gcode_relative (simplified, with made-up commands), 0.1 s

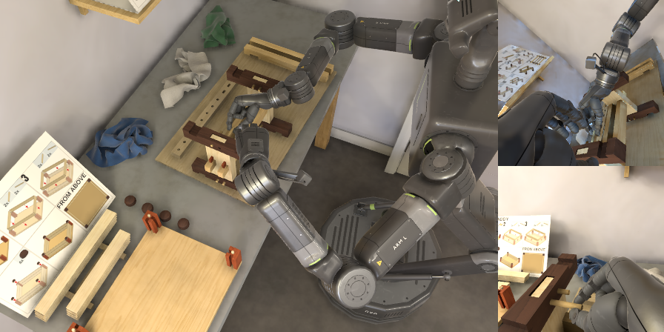R 573 89 215, 36 63 -69, 93 -26 24, 0, tips 15 39 124, 16 57 125, 7 45 63, -10 43 56, -22 42 51. L 469 231 332, 23 -38 -90, -18 89 -42, 41, tips 15 -19 125, 21 -74 126, 5 -75 126, -13 -75 121, -27 -77 110. Base. Camera 296 849 1223, 17 -53 -83, -97 -25 -3

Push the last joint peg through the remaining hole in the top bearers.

T1 G91 G1 X0.5 Y2.5 Z-0.2 A0.0 B0.0 C-0.2 S0.0
T2 G91 G1 X0.0 Y0.0 Z0.0 A0.0 B0.0 C0.0 S40.5
